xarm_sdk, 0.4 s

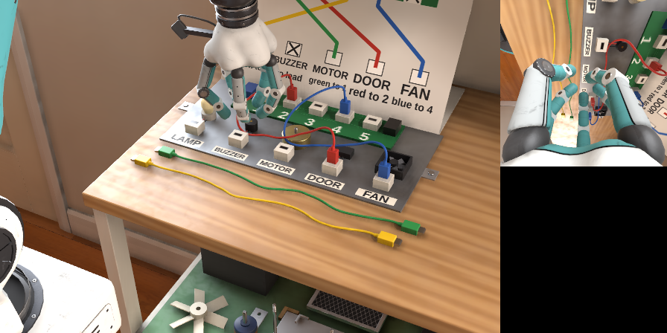R 574 -51 935, 2 -3 -100, 63 -77 4, 38, tips 0 -32 146, 17 -5 146, 14 19 147, -14 19 147, -18 -6 147. Base. Camera -264 -532 1583, 68 39 -62, 47 -88 -4
arm.set_servo_cartesian([573.8, -50.8, 934.7, 177.9, 0.1, 39.3])
arm.set_gripper_position(202)
arm.move_thumb(0.0, -32.4, 146.4)
arm.move_index(16.8, -5.3, 146.2)
arm.move_middle(14.2, 19.3, 147.2)
arm.move_ring(-14.2, 19.4, 146.6)
arm.move_little(-17.7, -5.6, 146.7)
base.move(0.0, 0.0, 0.0)

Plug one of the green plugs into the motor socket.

arm.set_servo_cartesian([550.8, 34.4, 929.4, 178.9, 0.1, 7.3])
arm.set_gripper_position(203)
arm.move_thumb(0.0, -32.0, 146.5)
arm.move_index(16.9, -5.3, 146.2)
arm.move_middle(14.3, 19.4, 147.2)
arm.move_ring(-14.4, 19.5, 146.6)
arm.move_little(-17.7, -6.0, 146.4)
